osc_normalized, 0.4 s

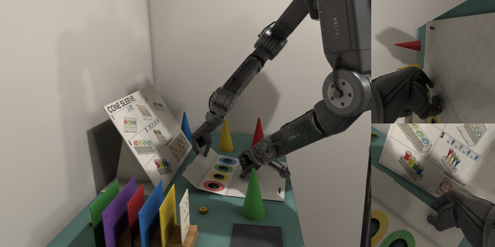R 441 -24 46, -19 16 -97, 98 13 -17, 0, tips 13 36 102, 19 50 104, 6 46 105, -9 36 47, -19 35 42. L 302 9 4, 67 8 -74, -13 99 -1, 10, tips 13 -23 90, 15 -55 91, 5 -36 62, -8 -34 55, -18 -33 50. Base. Camera 45 951 440, 41 -87 -26, -91 -41 -5

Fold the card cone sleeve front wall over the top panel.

[-0.164, -0.022, 0.146, 0.060, -0.312, -0.027, 1.00, 0.003, -0.005, 0.010, 0.000, 0.000, 0.000, 0.001, -0.009, -0.001, 0.000, 0.000, 0.000, 0.000, 0.000, 0.000, 0.000, 0.001, -0.004, 0.000, 0.000, 0.000, 0.72, 0.007, 0.002, 0.003, 0.000, 0.000, 0.000, 0.000, 0.000, 0.000, 0.000, 0.000, 0.000, 0.000, 0.000, 0.000, 0.000, 0.000, 0.000]
